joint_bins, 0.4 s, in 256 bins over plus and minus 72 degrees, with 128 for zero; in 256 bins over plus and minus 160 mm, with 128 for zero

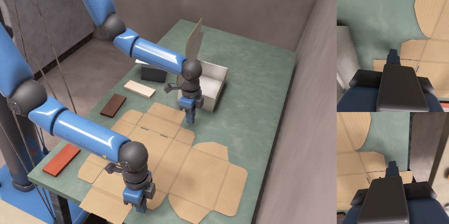R joints 2 21 66 1 -79 -6, 588 -235 34, 14 0 -99, 6 -100 0, 0. L joints -3 23 63 1 -77 -4, 598 188 34, 14 -2 -99, -12 -99 0, 0. Torso joints 774. Base. Camera 777 -708 888, -21 71 -67, 92 37 9

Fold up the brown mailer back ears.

128 130 124 128 128 128 1 128 130 123 128 128 128 0 128 128 128 128
